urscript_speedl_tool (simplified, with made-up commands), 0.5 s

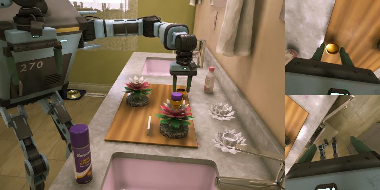R -281 205 588, 0 100 0, -68 0 -73, 110. L 182 383 932, 0 100 0, -100 0 -2, 50. Base. Camera 426, 1 41 91, 100 -2 0

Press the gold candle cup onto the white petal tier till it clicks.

right: speedl(in_tool([0.000, 0.000, 0.000, 0.00, 0.00, 0.00]), a=5)
right: rq_move(0)
left: speedl(in_tool([0.001, 0.001, -0.022, 0.00, 0.00, 0.00]), a=5)
left: rq_move(184)
set_base([0.000, 0.000, 0.000])
